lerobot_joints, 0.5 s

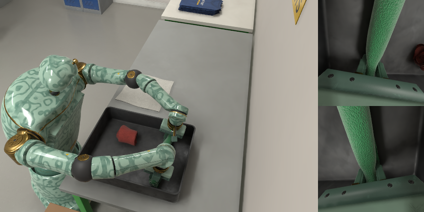R joints 125 12 -114 52 -97 112 -91, 663 -139 25, -19 -1 -98, 98 -2 -19, 23. L joints 123 2 -113 41 -96 114 -93, 669 80 29, -18 -1 -98, -98 1 18, 22. Torso joints 121. Base. Camera 821 -669 1063, -18 67 -72, 96 27 1
{"right_j1.pos": 124.6, "right_j2.pos": 12.3, "right_j3.pos": -113.9, "right_j4.pos": 52.0, "right_j5.pos": -96.9, "right_j6.pos": 111.7, "right_j7.pos": -90.5, "right_grip.pos": 21, "left_j1.pos": 122.7, "left_j2.pos": 2.0, "left_j3.pos": -113.0, "left_j4.pos": 40.7, "left_j5.pos": -96.4, "left_j6.pos": 114.0, "left_j7.pos": -93.3, "left_grip.pos": 20, "t1.pos": 120.6, "forward.pos": 0.0, "left.pos": 0.0, "turn_left.pos": 0.0}

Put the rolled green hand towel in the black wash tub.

{"right_j1.pos": 123.8, "right_j2.pos": 10.1, "right_j3.pos": -114.8, "right_j4.pos": 47.0, "right_j5.pos": -97.0, "right_j6.pos": 112.9, "right_j7.pos": -93.3, "right_grip.pos": 57, "left_j1.pos": 121.2, "left_j2.pos": -1.7, "left_j3.pos": -114.9, "left_j4.pos": 32.1, "left_j5.pos": -96.8, "left_j6.pos": 116.8, "left_j7.pos": -99.2, "left_grip.pos": 57, "t1.pos": 120.5, "forward.pos": 0.0, "left.pos": 0.0, "turn_left.pos": 0.0}
